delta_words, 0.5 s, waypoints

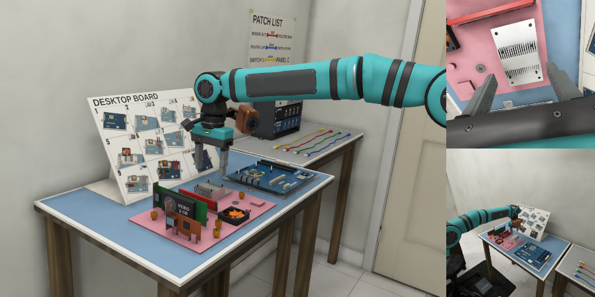R -16 339 975, 0 100 0, -81 0 59, 72. Base. Camera 1225, 2 28 96, 100 -6 0

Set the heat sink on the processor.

R right 1 down 59 near 1 open 13 B500500500
